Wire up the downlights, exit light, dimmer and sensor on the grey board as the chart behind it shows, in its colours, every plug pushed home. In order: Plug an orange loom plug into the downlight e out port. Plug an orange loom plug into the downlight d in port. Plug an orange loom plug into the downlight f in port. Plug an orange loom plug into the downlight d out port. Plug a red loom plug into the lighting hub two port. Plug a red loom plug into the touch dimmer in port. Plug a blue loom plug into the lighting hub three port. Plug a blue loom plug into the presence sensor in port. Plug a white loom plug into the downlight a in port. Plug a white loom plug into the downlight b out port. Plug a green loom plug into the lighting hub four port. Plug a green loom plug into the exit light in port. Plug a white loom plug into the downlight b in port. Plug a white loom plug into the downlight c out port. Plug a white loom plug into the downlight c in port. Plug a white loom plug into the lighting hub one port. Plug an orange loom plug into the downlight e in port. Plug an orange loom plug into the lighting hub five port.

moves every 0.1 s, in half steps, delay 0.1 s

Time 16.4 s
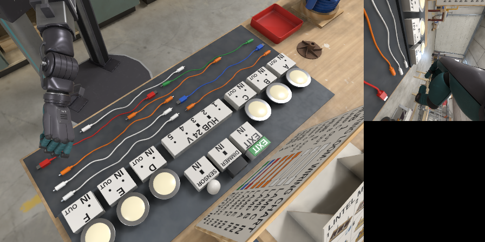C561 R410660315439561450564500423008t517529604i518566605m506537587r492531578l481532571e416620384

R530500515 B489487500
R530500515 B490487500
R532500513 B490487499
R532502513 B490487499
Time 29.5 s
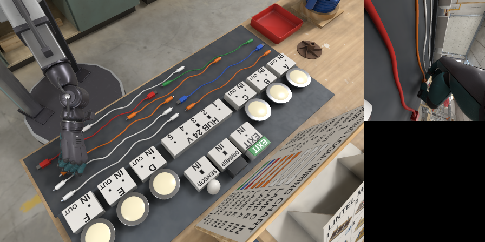C561 R411688311440562449564500423000t517537604i519558603m507532570r492528567l483529562e408644375

R498462499505500496500
R487448501507502493500
R468436506512502489500
R438442512518502483500
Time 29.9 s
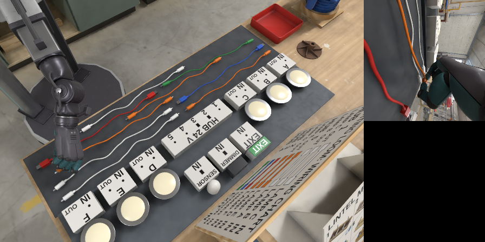C561 R410680311442565452564500423000t517537604i519558603m507532570r492528567l483529562e406636374

R417456515520502480500
R434472517522502476500
R469480516526504474500
R512486510527504472500
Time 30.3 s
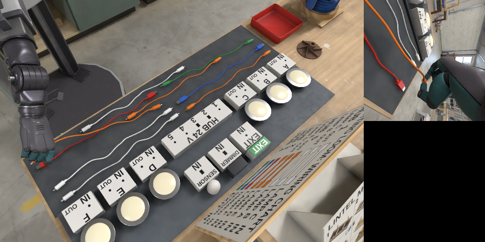C561 R396671315452580463563502423000t517537604i519558603m507532570r492528567l483529562e390622375

R542490508527504472500
R555492507527504472500
R557494508527502472500
R557494508527502472500
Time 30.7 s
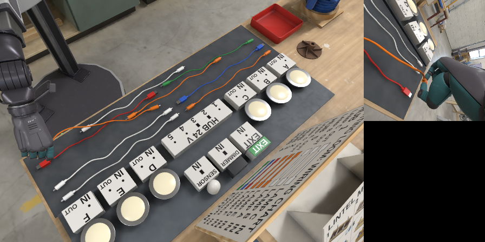C561 R402669318469593481562505422000t517537604i519558603m507532570r492528567l483529562e388615369

R556496505527504472500
R557496501527504472500
R558496495527502472500
R559494478530502472500
